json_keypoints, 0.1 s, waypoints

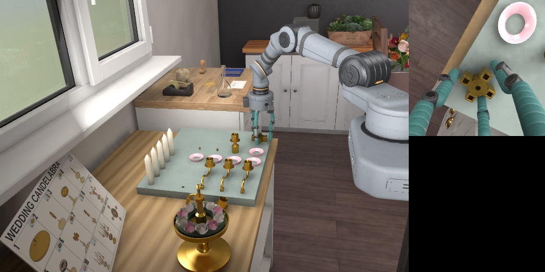R 456 -479 49, 0 0 -100, 27 96 1, 64. Camera 263 933 746, 27 -86 -43, -96 -27 -7
{"arm": {"points": [456.2, -479.3, 169.4, 445.2, -519.3, 49.2, 467.7, -438.1, 49.6]}}

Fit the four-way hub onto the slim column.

{"arm": {"points": [456.2, -479.3, 169.4, 448.8, -507.3, 49.2, 464.0, -450.2, 49.5]}}
